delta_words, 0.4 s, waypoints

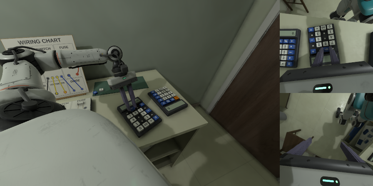R 444 111 -241, 0 100 0, -66 0 75, 128. L -43 387 354, 26 90 -35, -80 0 -60, 25. Base. Head 49 40. Camera 436, 0 64 77, 100 0 0

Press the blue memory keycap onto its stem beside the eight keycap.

R right 0 L right 1 down 16 close 24 B500500500
